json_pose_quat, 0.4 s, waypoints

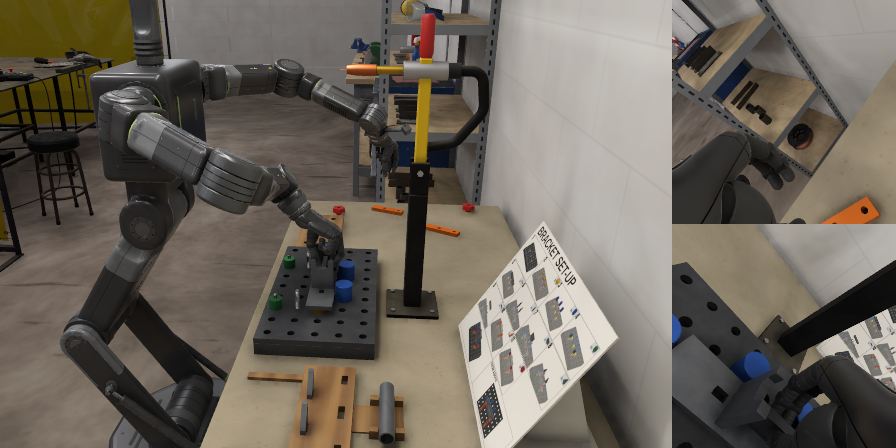R 414 -144 61, 2 -18 -98, 100 5 1, 8, tips 15 34 124, 23 57 125, 7 56 126, -10 43 56, -22 42 51. L 572 471 103, 0 2 -100, -38 -92 -2, 36, tips 15 -21 124, 24 -72 126, 6 -72 125, -10 -40 66, -21 -39 60. Base. Camera 519 -1345 670, -6 92 -39, 100 7 0
{"right": {"position": [0.414, -0.144, 0.061], "rotation": [0.066, 0.686, 0.722, -0.059], "gripper": 0.008, "thumb": [0.015, 0.034, 0.124], "index": [0.023, 0.057, 0.125], "middle": [0.007, 0.056, 0.126], "ring": [-0.010, 0.043, 0.056], "little": [-0.022, 0.042, 0.051]}, "left": {"position": [0.572, 0.471, 0.103], "rotation": [0.010, -0.981, 0.196, 0.000], "gripper": 0.036, "thumb": [0.015, -0.021, 0.124], "index": [0.024, -0.072, 0.126], "middle": [0.006, -0.072, 0.125], "ring": [-0.010, -0.040, 0.066], "little": [-0.021, -0.039, 0.060]}, "base": [0.000, 0.000, 0.000]}

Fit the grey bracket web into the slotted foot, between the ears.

{"right": {"position": [0.413, -0.144, 0.059], "rotation": [0.066, 0.686, 0.723, -0.059], "gripper": 0.022, "thumb": [0.015, 0.027, 0.124], "index": [0.023, 0.064, 0.125], "middle": [0.007, 0.066, 0.125], "ring": [-0.010, 0.041, 0.058], "little": [-0.022, 0.041, 0.053]}, "left": {"position": [0.573, 0.471, 0.103], "rotation": [0.010, -0.981, 0.196, 0.001], "thumb": [0.015, -0.021, 0.125], "middle": [0.006, -0.072, 0.126]}}
